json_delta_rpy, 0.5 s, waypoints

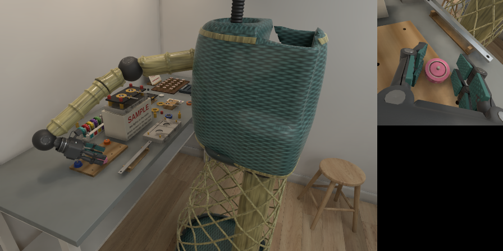R 538 272 899, -59 -61 -53, -72 70 -1, 54. Base. Camera -203 945 1575, 36 -79 -49, -91 -42 2

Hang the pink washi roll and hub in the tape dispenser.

{"arm": {"position": {"x": -0.8, "y": -0.2, "z": -3.4}, "rotation": {"roll": -0.2, "pitch": 0.1, "yaw": -0.1}, "grip": 0.28}}
